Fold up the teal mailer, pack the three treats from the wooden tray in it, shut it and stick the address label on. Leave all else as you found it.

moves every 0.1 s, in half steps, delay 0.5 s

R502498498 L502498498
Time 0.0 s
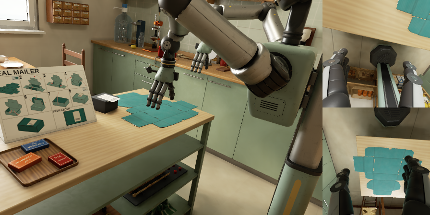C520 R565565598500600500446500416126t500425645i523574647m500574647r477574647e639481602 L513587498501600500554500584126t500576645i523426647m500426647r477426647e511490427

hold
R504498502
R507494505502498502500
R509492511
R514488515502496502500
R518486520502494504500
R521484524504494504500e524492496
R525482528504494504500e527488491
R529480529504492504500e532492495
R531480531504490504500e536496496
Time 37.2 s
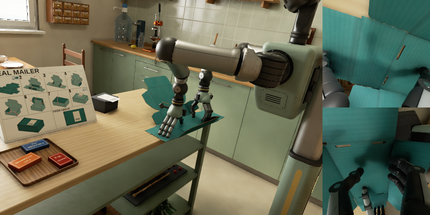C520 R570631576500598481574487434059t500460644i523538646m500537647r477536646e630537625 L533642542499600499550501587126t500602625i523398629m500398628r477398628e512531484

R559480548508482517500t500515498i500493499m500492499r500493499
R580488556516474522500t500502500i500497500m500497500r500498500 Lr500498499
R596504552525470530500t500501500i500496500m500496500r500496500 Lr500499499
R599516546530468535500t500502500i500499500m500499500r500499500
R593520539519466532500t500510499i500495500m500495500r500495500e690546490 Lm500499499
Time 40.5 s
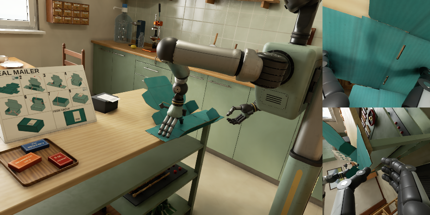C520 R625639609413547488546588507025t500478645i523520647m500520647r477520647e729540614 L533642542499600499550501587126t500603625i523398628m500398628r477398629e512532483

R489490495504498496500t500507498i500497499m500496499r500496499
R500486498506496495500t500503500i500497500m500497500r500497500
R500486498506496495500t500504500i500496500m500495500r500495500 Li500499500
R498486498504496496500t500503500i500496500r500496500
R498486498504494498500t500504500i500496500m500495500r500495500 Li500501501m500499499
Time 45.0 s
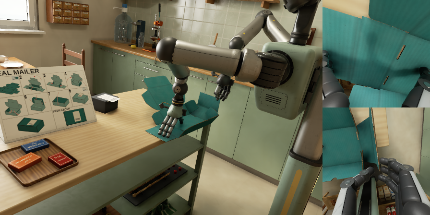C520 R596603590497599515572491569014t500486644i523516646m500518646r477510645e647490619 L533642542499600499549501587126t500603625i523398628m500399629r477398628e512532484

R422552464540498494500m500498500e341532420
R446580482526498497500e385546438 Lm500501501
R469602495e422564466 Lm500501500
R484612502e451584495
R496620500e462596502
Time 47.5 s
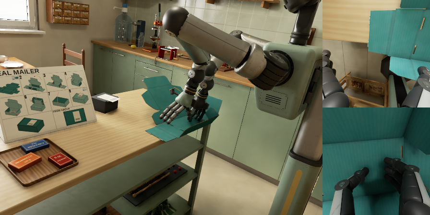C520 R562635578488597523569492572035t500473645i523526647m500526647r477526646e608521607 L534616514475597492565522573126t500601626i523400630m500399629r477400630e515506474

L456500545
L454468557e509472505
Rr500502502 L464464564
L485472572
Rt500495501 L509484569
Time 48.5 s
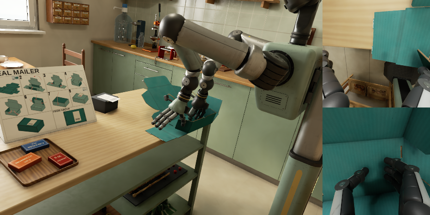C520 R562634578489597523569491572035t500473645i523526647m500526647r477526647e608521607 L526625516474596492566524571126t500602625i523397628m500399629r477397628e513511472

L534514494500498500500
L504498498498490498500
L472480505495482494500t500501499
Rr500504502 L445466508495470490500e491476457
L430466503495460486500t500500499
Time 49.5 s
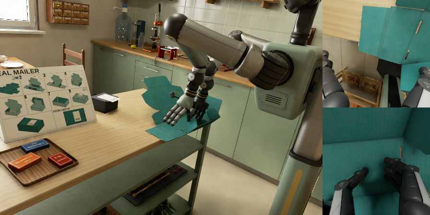C520 R562635578489597523569491572036t500473645i523526647m500526647r477525646e608521607 L535622524480597485554523581126t500603625i523397628m500399629r477397628e517511486

L422536524500466478500
L425552548504480481500
L434558561505496485500
Rr500504503 L454542563505526489500
Rt500493502 L478516557504548496500
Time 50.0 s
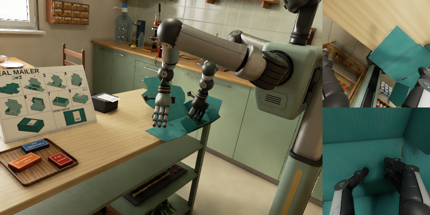C520 R562635578489597523569491572036t500473644i523526647m500526647r477526646e608521607 L514624519508597479511520597126t500602625i523397628m500399629r477397628e512515471

L514476521498536502500
L548448479493514507500
Rt500493502 L570452458495504511500e486444441
Rr500505503 L582468459499504514500e488454439
L581482486501504514500t500501499e494474466
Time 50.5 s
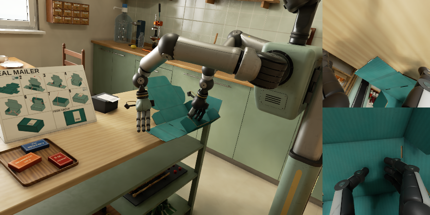C520 R562635578489597522569491572035t500473645i523526647m500526647r477526646e608521607 L497636533523595480515516598126t500602625i523397628m500399629r477397628e514528488

Rr500505503 L574490514503504512500e504486504
L557492542503504512500e511494533
L536494561503504512500t500502499e518500552
Rr500506502 L516500573501502510500e523506566
L500510574e525514568
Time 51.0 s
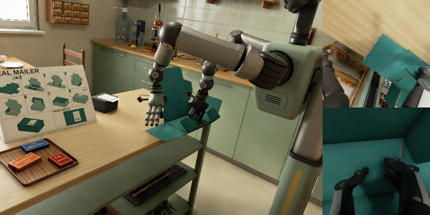C520 R562634578489597523569491572036t500473645i523526647m500526647r477526646e608521607 L510627527514596476525520595126t500602625i523397628m500399629r477397628e514518483

L488520562e525520562
L486522542502500500500t500502499
L497502494506496495500
Rt500492502r500507503 L510476445507490491500t500501499
L515460412510482483500
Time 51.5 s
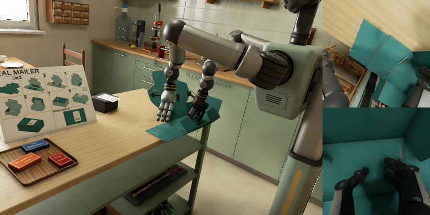C520 R562634578489597523569491572036t500473645i523526647m500526647r477525647e608521607 L523626541502598478524521595126t500602625i523397628m500399629r477397628e517516492

L514460404512476477500t500499500
Rt500492501 L508474439508482481500
L504490477
Lt500499500
hold
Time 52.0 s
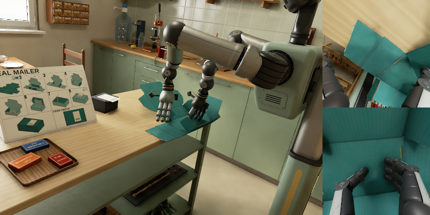C520 R562634578488597522569492572036t500473645i523526647m500526647r477525646e608521607 L523625540508598482520516597126t500604624i523397628m500399629r477397628e517517492

hold
Rt500494502r500508503
L500502500
hold
L500500502
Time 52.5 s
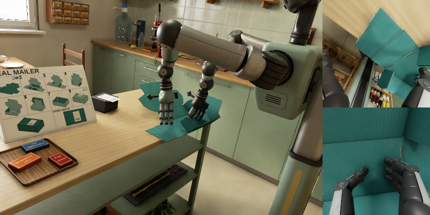C520 R562635578489597522569491572037t500472645i523526647m500526647r477525646e608521607 L524621530519597488512510599126t500602625i523397628m500399629r477397628e512516472

hold
hold
Rt500494502 L505500489505490485500
Rr500508503 L510498477511478471500
L515494466518468456500
Rt500494501 L520490462522462443500
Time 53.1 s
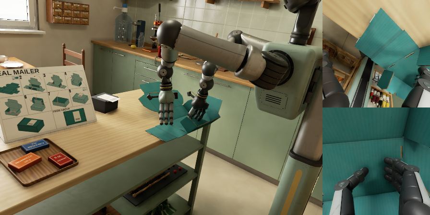C520 R562635578489597523569491572036t500472645i523526647m500526647r477526646e608521607 L524621529520597488512510599126t500601625i523397628m500399629r477397628e512516472

L520486462524460439500
L517484470522460441500
L495496494511470455500
L470514521498482466500
L450530545490492477500
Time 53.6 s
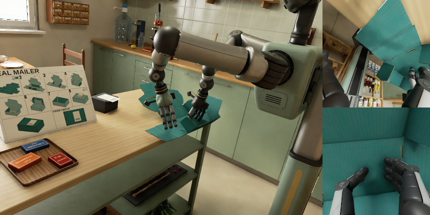C520 R562634578489597522569491572036t500473645i523526647m500526647r477526647e608521607 L527620524544590503495500600126t500601625i523397628m500399629r477397628e510521459

L442542556484496484500
L449546566485494490500
L462548574487490493500
Rt500494502 L484550580490486497500
L509544582494484501500
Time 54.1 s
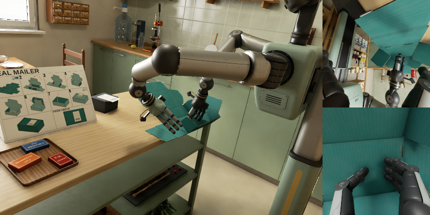C520 R562635578489597523569491572036t500473645i523526647m500526647r477526646e608521607 L525619523573563526467499594126t500601625i523397628m500399629r477397628e510534443

L544528576496486502500
L571512561498488504500
Rt500494501 L578494516509492511500
L568484473522496520500e491532358
Rt500495501 L548488461526496521500e500534369
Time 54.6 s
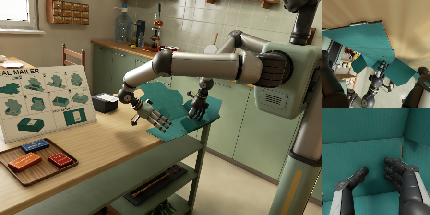C520 R562635578489597522569491572036t500473645i523526647m500526647r477526646e608521607 L515632542576560525460513591126t500601625i523397628m500399629r477397628e511542477

L533502470522496516500t500502499e510526406
L527512491519488512500
L527516507517478510500
Rt500495502 L528512515511470509500
L526506519507466505500
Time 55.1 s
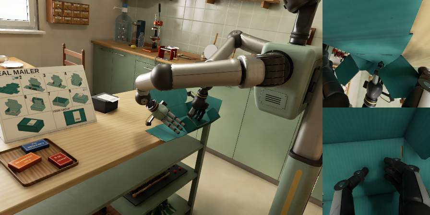C520 R562635578489597523569491572036t500473645i523526647m500526647r477526646e608521607 L532633548568564537452501588126t500601625i523397628m500399629r477397628e510552461

L520496520500472498500
L514484517491480491500t500499501
L508484515491488491500
Rr500506502 L507492511
Rr500505502 Lr500502502
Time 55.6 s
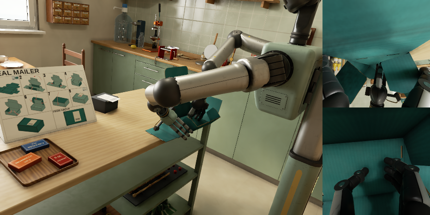C520 R562635578489597523569491572036t500473645i523526647m500526647r477526646e608521607 L538636548554564555440484578126t500603624i523397628m500399629r477397628e514558439

Rt500493501r500504502 Lr500503502
L507496507i500502501m500502501
Rr500503502 L507490507501496492500t500497502i500501501m500501501r500502502
Rt500493502 L509486509502496484500t500495504i500502501m500502501
Rt500493502r500503502 L509484507502496482500i500501501
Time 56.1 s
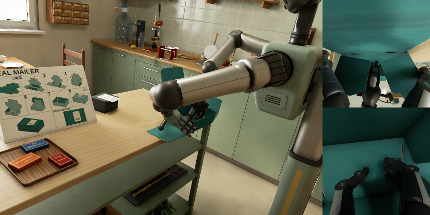C520 R562635578489597523568491572035t500474645i523526647m500526647r477528647e608521607 L540634550548564561428488569126t500603624i523397628m500399629r477396627e515560436

Rr500502502 L507482505504496481500m500501501r500504503
L504484504504496481500i500501501m500501501r500505504
Rt500493502 L504484502504496481500i500502501r500505504
L502484504504498481500r500503502
Rr500502503 L502488502504498481500t500498502i500501501
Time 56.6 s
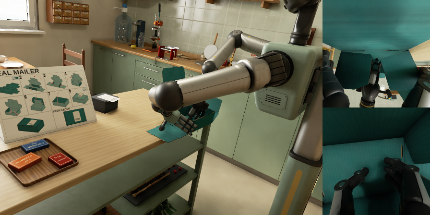C520 R562635578489597523569491572035t500473644i523526647m500526647r477528646e608521607 L540632551551559562427493567126t500601626i523399630m500401631r477396627e516560436

L502494500503498488500t500496503i500501501m500502501r500502502
Rr500501503 Lr500502501
hold
L500500502500500500500t500497503i500502501m500503502r500502501
Rt500494502r500502502 Lt500496503r500502501
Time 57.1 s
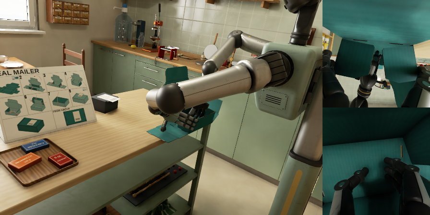C520 R563635578489597522568491572036t500473645i523526647m500526647r477527646e608521607 L541628551558548566424502565126t500600627i523402631m500402632r477400630e517562434

Lt500496504i500503502m500504503r500502502
Rt500495502 Lt500495504i500503502m500505504r500503502
Rt500495501 Lt500494504i500503502m500506504r500503502
Rr500501501 Lt500494504i500504502m500506504r500504502
Lt500494504m500506503
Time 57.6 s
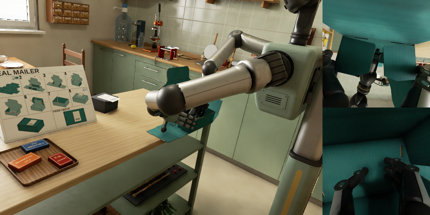C520 R563634578489597523568491572036t500472645i523526647m500526647r477526647e608521607 L541627551560544567424505565126t500597629i523403633m500403632r477403632e517563434

Lt500494504i500503502m500506503r500503502
Lt500493505i500504502m500507504r500504503
Rr500500502 Lt500491506i500506503m500509505r500506503
Rr500499502 Lt500490506i500506503m500509505r500507503
Li500505503m500509505r500507503
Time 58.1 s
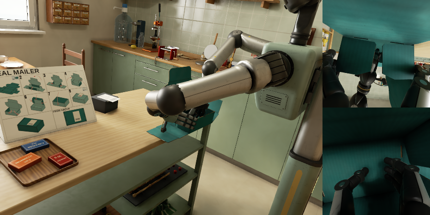C520 R563634578489597523568491572036t500473645i523526647m500526647r477527647e608521607 L541627551560544567424505565126t500593632i523408635m500407635r477408635e517563433

L504500504t500495503i500502501m500506503r500504502
Lt500498501m500503502
Rr500499501 Lt500500501m500502501r500501501
Li500499500m500501501
Rr500498501 Lt500500501i500497499
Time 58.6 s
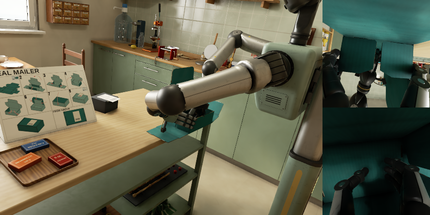C520 R563635578489597523568491572036t500473645i523526647m500526647r477527647e608521607 L541627550560544567424505565126t500588636i523415639m500412637r477413638e517562433

Li500498499
hold
Lt500498501r500501500
R504512502t500493502i500502500m500502500r500500502 Li500499499m500501501r500500501
R506488503502500504500t500492502 Lt500499501r500499500
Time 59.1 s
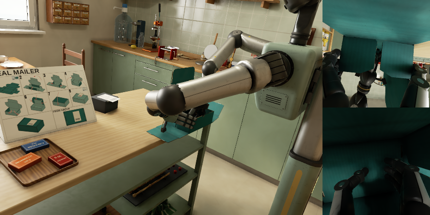C520 R563635578489597523568491572036t500473645i523526647m500526647r477527647e608521607 L541627550560544567424505565126t500590636i523415639m500412638r477414638e517562433

R511456505503498508500i500501500r500501501
R513414505505498510500t500499500 Li500499500
R519392508505496510500t500503499r500501499
R537410530501496508500t500504499r500501499
R558440558497496506500t500503499e594456556
R571462581495498507500e620472570 Lt500499500r500500499
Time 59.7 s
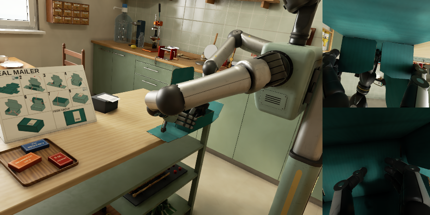C520 R563634578488597523568491572041t500469646i523528647m500527647r477527648e609520607 L541627551560544567424505565126t500591635i523413638m500410637r477412638e517563433

R578470590493498507500
R582474590492496505500 Lm500501501
R581476586493496507500e664510549 Lm500502501
R581488580487496509500e681526535
R578498574483494514500e691554520
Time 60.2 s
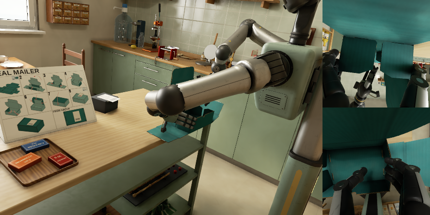C520 R570612585480595524566495575041t500469645i523528647m500528647r477528647e625505616 L541627551560544567424505565126t500591635i523412638m500411637r477412638e517562433

R578508572482492516500e693580502
R576514571478490518500e681592479
R563532562472488523500e651604464
R545560548465486530500e606598461
R530578535470488525500e558568476
